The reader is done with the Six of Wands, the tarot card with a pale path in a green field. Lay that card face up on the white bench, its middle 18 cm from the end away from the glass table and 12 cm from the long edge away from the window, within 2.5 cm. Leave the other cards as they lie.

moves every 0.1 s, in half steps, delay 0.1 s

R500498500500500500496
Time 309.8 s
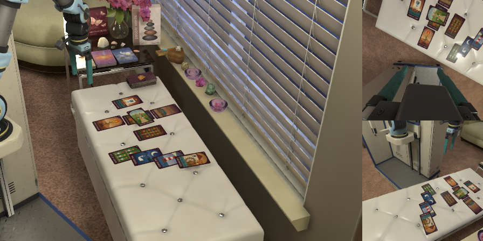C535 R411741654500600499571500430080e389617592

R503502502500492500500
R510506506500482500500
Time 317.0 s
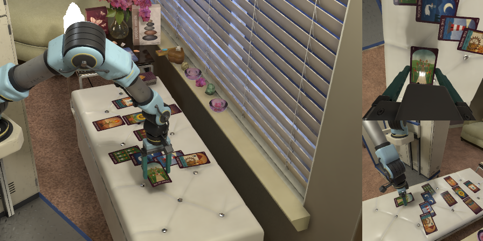C535 R482786576499600500592501540069e438651546

R519508406500506500500
R516516419
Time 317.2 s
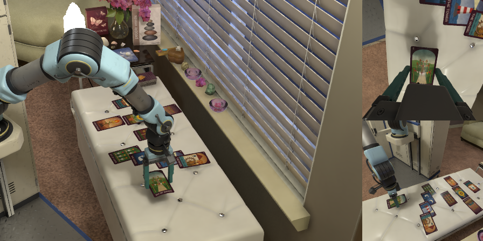C535 R484787563499600500593501538069e437653535

R515524429
R508532449e506530466
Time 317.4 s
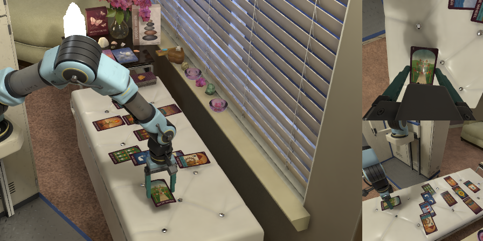C535 R486790555499600500593501537069e437655531

R506538466e511532478
R503536483e514528492
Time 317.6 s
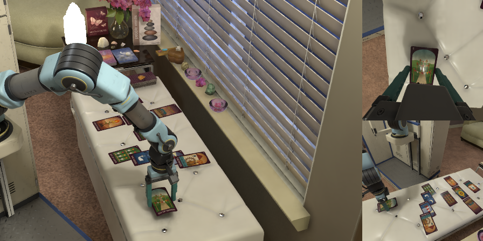C535 R486793552499600500593501537069e437657529

R501532494e513522501
R500522500e510514503
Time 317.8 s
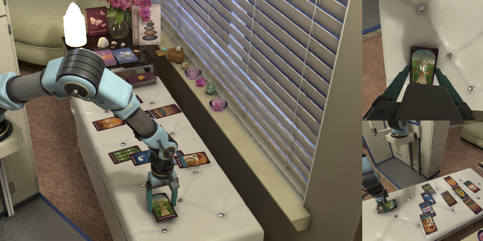C535 R487798551499600500593501537069e439661528

R499514502e505508503
Re503504502
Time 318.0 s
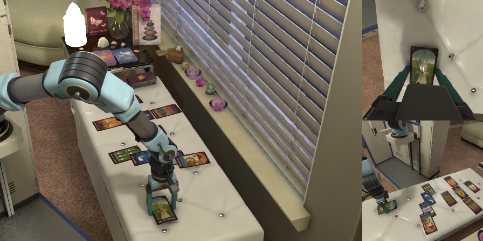C535 R487799551499600500593501537069e440662528

hold
R500500500
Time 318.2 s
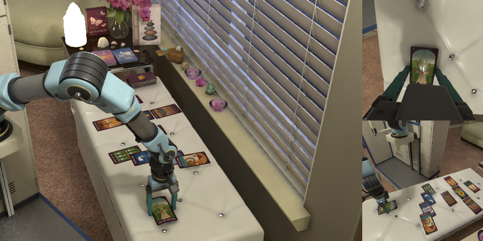C535 R487799551499600500593501537069e440663528

hold
R500500500501500498511
hold
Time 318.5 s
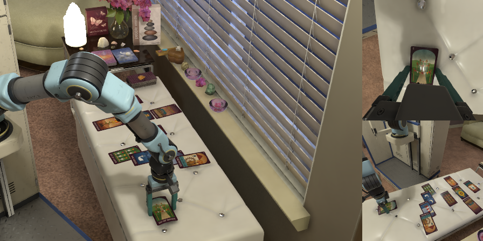C535 R487799551499600500593501537069e440663528

R498500499
hold
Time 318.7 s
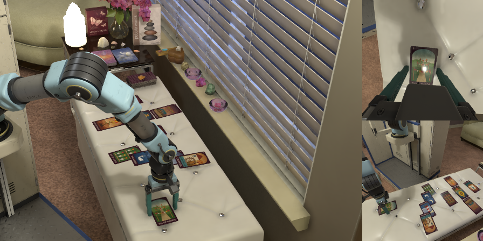C535 R487799551500600500593500538079e440663528

R498498499
R498490499
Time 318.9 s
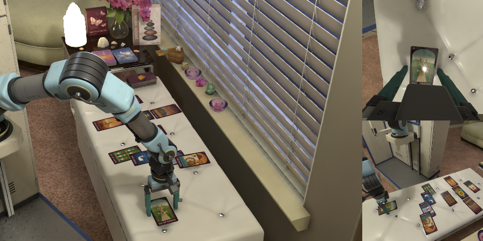C535 R487799551500600500593500538079e440663528

R498474499
R500452500
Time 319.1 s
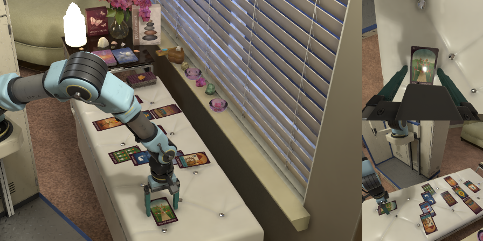C535 R486798551500600500593500537080e439661527

R500432500
R500420500
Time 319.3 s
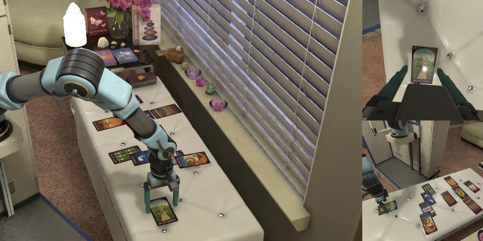C535 R487794551500600500593500537080e438659527

R500418500
R499428502
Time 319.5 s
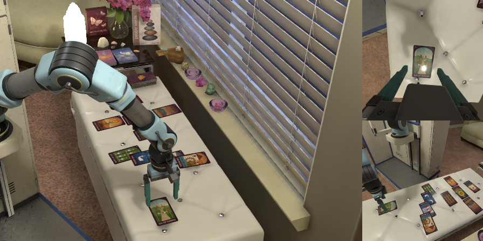C535 R487784551500600500593500537080e432651527

R500444500
R500460500
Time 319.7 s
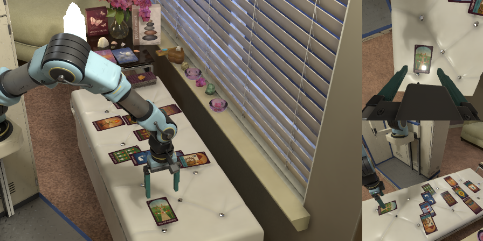C535 R487778551500600500593500537080e430649527

R500474500
hold
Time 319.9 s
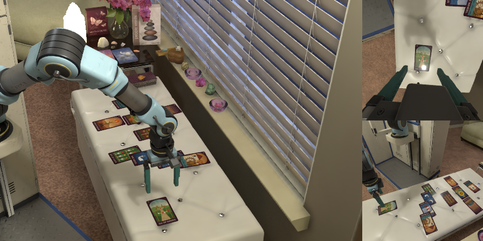C535 R487773551500600500593500537080e427646526

R500496500
hold
